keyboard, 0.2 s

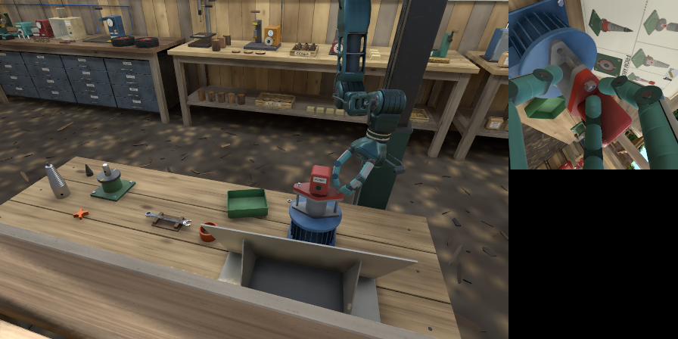R 240 478 620, -59 72 -37, -61 -69 -39, 34, tips 0 -46 152, 14 8 153, -12 7 153. Base. Camera 692, -1 56 83, 100 1 0

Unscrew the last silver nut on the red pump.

> e2 x1
